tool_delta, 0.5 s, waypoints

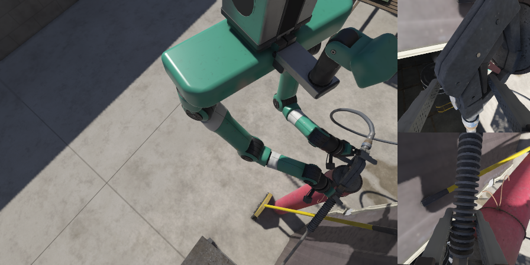R 491 1053 116, 62 73 -29, -35 59 73, 34. L 587 966 251, 83 47 -29, -43 88 20, 80. Base. Camera 2241, -8 92 39, 100 9 0

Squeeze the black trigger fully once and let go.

R501503502500500500466 L492501489537522494500 B500500500
